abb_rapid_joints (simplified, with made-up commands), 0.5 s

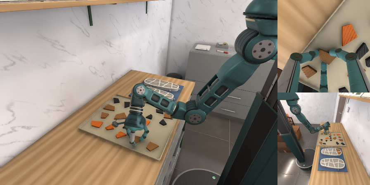R joints 4 20 96 42 -107 110, 489 43 19, 0 0 -100, -14 -99 0, 36, tips 0 -24 152, 24 14 152, -24 14 152. Torso joints 660. Base. Camera 416 602 622, 9 -85 -51, -99 -11 1
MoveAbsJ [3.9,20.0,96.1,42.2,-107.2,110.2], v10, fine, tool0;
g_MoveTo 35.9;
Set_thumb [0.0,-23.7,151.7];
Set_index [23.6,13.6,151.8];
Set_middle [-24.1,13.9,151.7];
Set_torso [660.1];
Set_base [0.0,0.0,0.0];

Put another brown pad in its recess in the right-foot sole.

MoveAbsJ [6.7,21.4,99.9,44.3,-110.5,114.3], v80, fine, tool0;
g_MoveTo 20.9;
Set_thumb [0.0,-19.7,150.3];
Set_index [16.1,10.2,149.4];
Set_middle [-16.6,10.4,149.2];
Set_base [0.1,0.0,0.0];
